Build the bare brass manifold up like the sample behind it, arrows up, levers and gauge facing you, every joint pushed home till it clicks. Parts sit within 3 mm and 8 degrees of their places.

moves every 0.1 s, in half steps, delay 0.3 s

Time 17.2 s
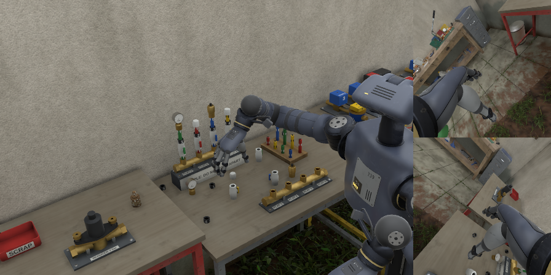C531 R500726575500600500421500439096t515488623i521606624m504606625r487607622l472604602e542719656 L555724424500600500595500531096t515512623i521394624m504394625r487393622l472396602e640720406

B517500500
hold
B501500497
B499500490
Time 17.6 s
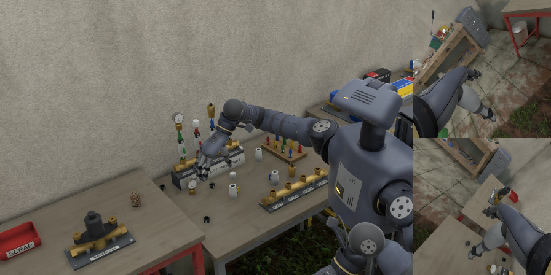C531 R488727572501600500421500439096t515488623i521606624m504606625r487607622l472604602e530719652 L543724420500600500595500531096t515512623i521394624m504394625r487393622l472396602e628720402

B500500482
B500500474
R498502501 B500500466
R501500502 L499500502 B500500459
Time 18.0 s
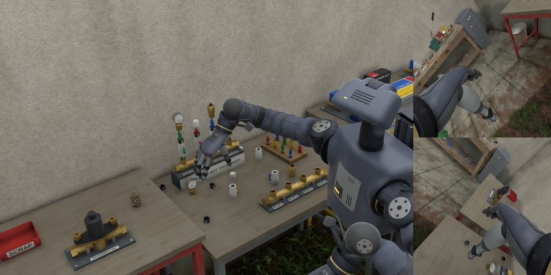C531 R490726574500600500420500440096t515488623i521606624m504606625r487607622l472604602e531719653 L542723421500600500596500529096t515512623i521394624m504394625r487393622l472396602e627720402

B500500452
L499500502 B500500446
R499500502 L498500501 B500500439
B500500434
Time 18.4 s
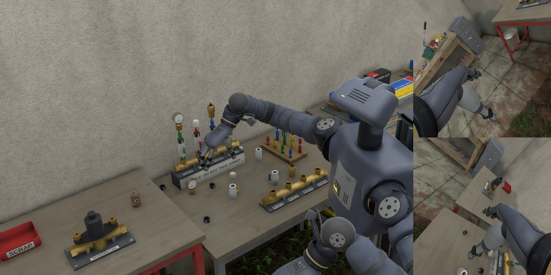C531 R494726590500600500413500451096t515488623i521606624m504606625r487607622l472604602e547719664 L527723432500600500599500517096t515512623i521394624m504394625r487393622l472396602e608720402

B500500429
R501500502 B500500426
B500500422
B500500419
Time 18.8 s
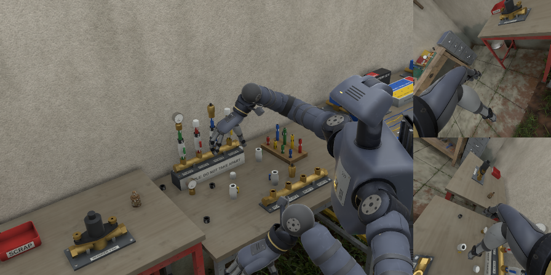C531 R506726614500600500405500468096t515488623i521606624m504606625r487607622l472604602e572719675 L507723452500600500600500497096t515512623i521394624m504394625r487393622l472396602e580721407

L499500502 B500500417
B500500416
B500500416
B500500416
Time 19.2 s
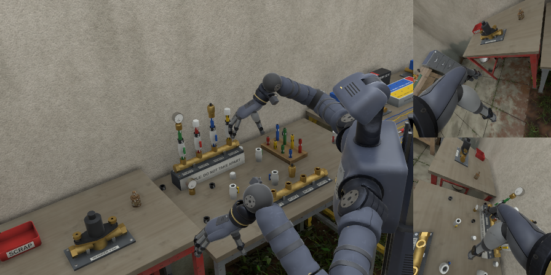C531 R526726639500600500400500492096t515488623i521606624m504606625r487607622l472604602e605719683 L488724482500600500596500473096t515512623i521394624m504394625r487393622l472396602e549721420

B500500417
B500500418
B500500421
B500500425
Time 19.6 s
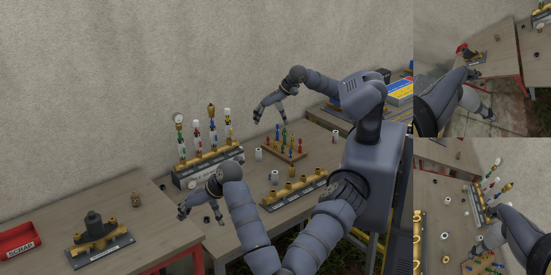C531 R553726659500600500401500517096t515488623i521606624m504606625r487607622l472604602e640719682 L477724516500600500587500450096t515512623i521394624m504394625r487393622l472396602e520721442

L501498498 B500500430
B500500435
B500500440
B500500445
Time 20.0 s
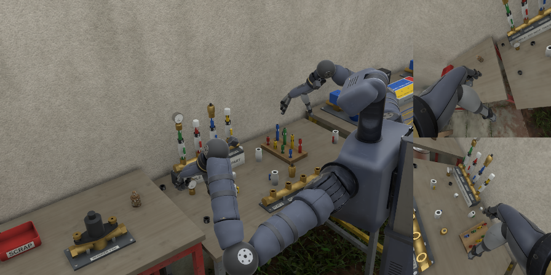C531 R581726671500600500408500539096t515488623i521606624m504606625r487607622l472604602e671719673 L475723549500600500573500432096t515512623i521394624m504394625r487393622l472396602e500721466

R498500499 B500500452
L501500498 B500500459
B500500467
L499500498 B500500474
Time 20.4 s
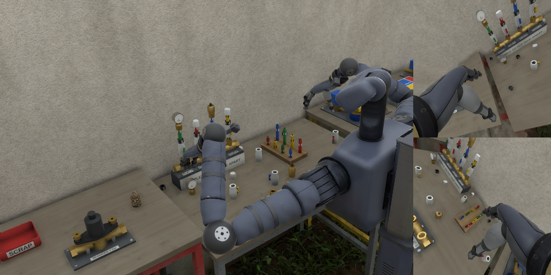C531 R603726675500600500416500553096t515488623i521606624m504606625r487607622l472604602e692719663 L478723573500600500561500421096t515512623i521394624m504394625r487393622l472396602e489721487

B500500482
R496500499 L499500498 B500500490
hold
hold
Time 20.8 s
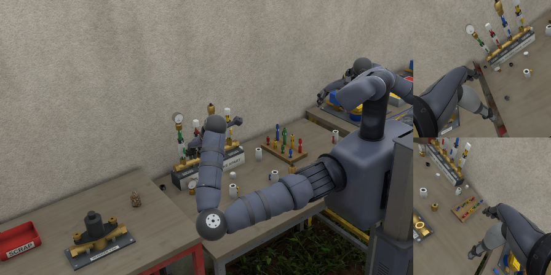C531 R614726676500600500420500560096t515488623i521606624m504606625r487607622l472604602e702719656 L481723584500600500554500416096t515512623i521394624m504394625r487393622l472396602e485721497

hold
hold
hold
Ri499500500m500495500r500499500
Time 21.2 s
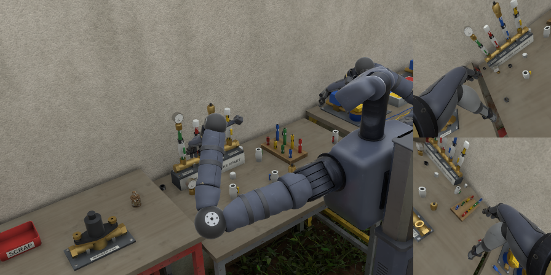C531 R614726676500600500421500561096t515488623i521606624m504606625r487607622l472604602e702719656 L481723584500600500554500416096t515512623i521394624m504394625r487393622l472396602e485720498

Ri497500500m500471496r500482501l500495503
Ri495500500m501446477r501452490l503467506
Ri495500500m502446460r502437461l507440489
Rm502467455r502454449l507441460
Rm501489470r502480458l502468454
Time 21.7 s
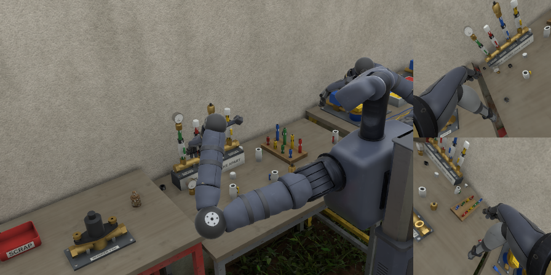C531 R614726676500600500421500561088t515488623i518606624m504577620r488586622l472595607e702719656 L481723584500600500554500416096t515512623i521394624m504394625r487393622l472396602e485720498

Rm500499488r501497482l501494468
Rm500499496l501501491
Rr500501495l501500496
Rr500501496
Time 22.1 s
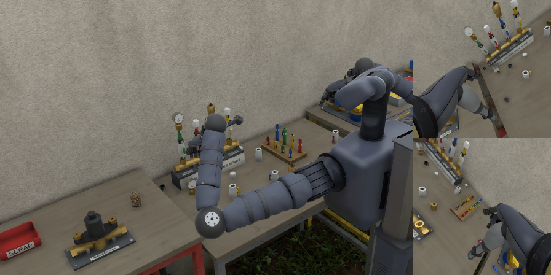C531 R614726676500600500421500561072t515488623i515605624m506544576r490540571l478539564e702719656 L481723584500600500554500416096t515512623i521394624m504394625r487393622l472396602e485720498

Rr500500498
Rr500500499
hold
hold
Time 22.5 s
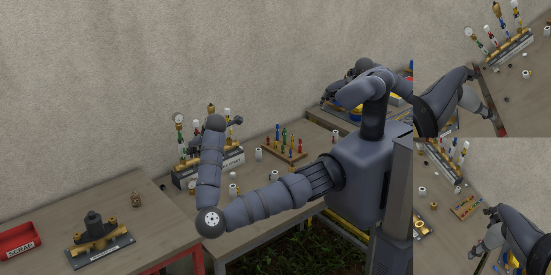C531 R614726676500600500421500561072t515488623i515605624m506543575r490540566l479539560e702719656 L481723584500600500554500416096t515512623i521394624m504394625r487393622l472396602e485720498

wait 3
R485514502500496500500
R468528503500490500500
R453544505500484500500
R444552507500480500500t500504501i500490502
R437560509500476500500t500512502i500483502
R433564510502472501500t500511501i500484501
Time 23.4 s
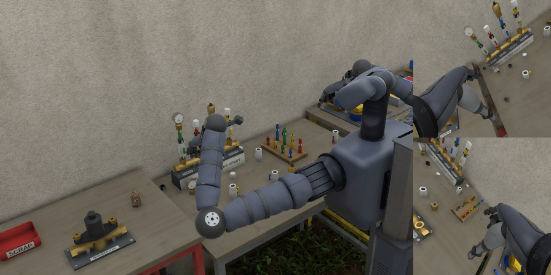C531 R609730676500600500418500557072t515488623i515605624m506543575r490540566l479539560e698722658 L481723584500600500554500416096t515512623i521394624m504394625r487393622l472396602e485720498

R431568509502470501500t500513500i500488500
R433568508500468500500t500510500i500489500
R433568508500468500500t500511500i500488500
R433570508501470502500t500513500i500488500
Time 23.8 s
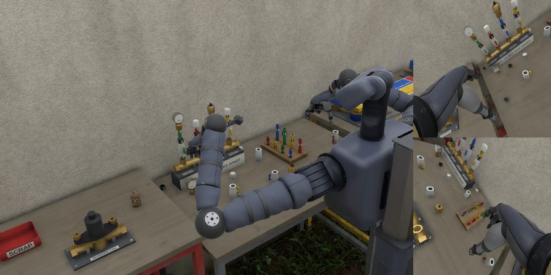C531 R596743678500600500408500540052t515499625i515589626m506543575r490540566l479539560e688730661 L481723584500600500554500416096t515512623i521394624m504394625r487393622l472396602e485720498

R436572507501472502500t500511500i500488500
R442570508502474501500t500510500i500495500
R455564506502480501500t500509500i500494500
R470552504500486500500t500509500i500496500
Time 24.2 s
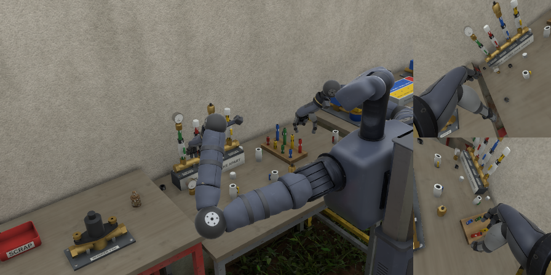C531 R581759680500600500402500518031t515513625i515575626m506543574r490540566l479539560e676738663 L481723584500600500554500416096t515512623i521394624m504394625r487393622l472396602e485720498

R485528502t500504499i500491498l500501499
R496508501499498502500t501520494i503476492m500500497r500500498l500501498
Rt500503499i500497499m500501500r500500499l500501500
Rt501516496i502489496m500500498r500500498l500500499
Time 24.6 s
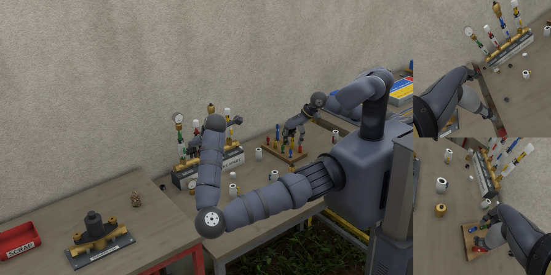C531 R572771681501600500400501504017t515523625i515568626m506543574r490540566l479539560e669743663 L481723584500600500554500416096t515512623i521394624m504394625r487393622l472396602e485720498

Rt499493503i498514504m500500502r500500501l500500501
Rm500500501
hold
hold
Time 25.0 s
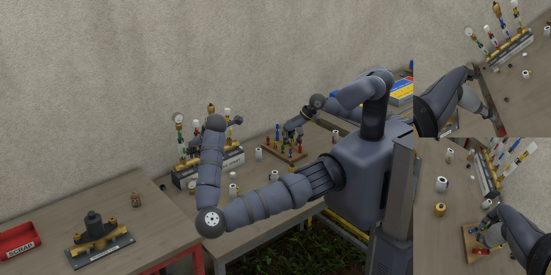C531 R572771681500600500400500504000t516535622i517555622m506544573r490540565l478540559e670743662 L481723584500600500554500416096t515512623i521394624m504394625r487393622l472396602e485720498

hold
R492510500
R485524502
R487536501
